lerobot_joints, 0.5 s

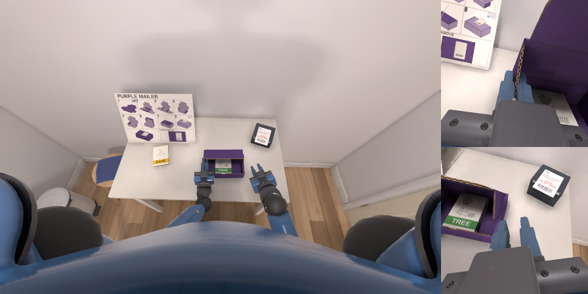R joints -14 -35 125 -7 -33 -9, 404 -154 981, 84 13 -53, 31 -91 26, 20. L joints -39 -15 81 -109 -45 121, 469 92 911, 100 5 -8, 5 -100 1, 7. Torso joints 789. Base. Camera 96 2 1699, 50 1 -86, 3 -100 0
{"right_j1.pos": -13.5, "right_j2.pos": -34.8, "right_j3.pos": 125.2, "right_j4.pos": -7.5, "right_j5.pos": -32.9, "right_j6.pos": -9.3, "right_grip.pos": 21, "left_j1.pos": -38.9, "left_j2.pos": -15.2, "left_j3.pos": 81.1, "left_j4.pos": -108.8, "left_j5.pos": -44.5, "left_j6.pos": 120.7, "left_grip.pos": 7, "t1.pos": 789.5, "forward.pos": 0.0, "left.pos": 0.0, "turn_left.pos": 0.0}

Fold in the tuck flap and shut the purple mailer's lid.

{"right_j1.pos": -10.7, "right_j2.pos": -25.5, "right_j3.pos": 133.6, "right_j4.pos": 1.7, "right_j5.pos": -59.4, "right_j6.pos": -36.1, "right_grip.pos": 69, "left_j1.pos": -38.9, "left_j2.pos": -15.2, "left_j3.pos": 81.1, "left_j4.pos": -108.7, "left_j5.pos": -44.5, "left_j6.pos": 120.6, "left_grip.pos": 7, "t1.pos": 789.4, "forward.pos": -0.1, "left.pos": 0.0, "turn_left.pos": 0.0}
